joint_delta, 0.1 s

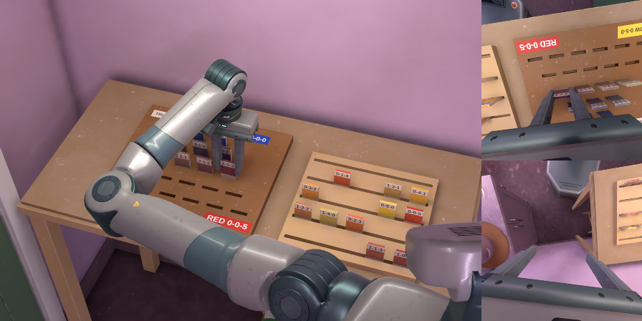R joints 103 11 -85 70 -81 102 -120, 681 -21 241, 0 0 -100, 0 100 0, 128. L joints -22 79 34 104 81 -104 24, 403 661 74, 0 3 -100, -29 96 3, 37. Torso joints 633. Base. Camera -500 -86 1316, 54 43 -72, 59 -81 -3

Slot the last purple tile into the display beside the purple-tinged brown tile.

L498498494499496508499491 B500500500
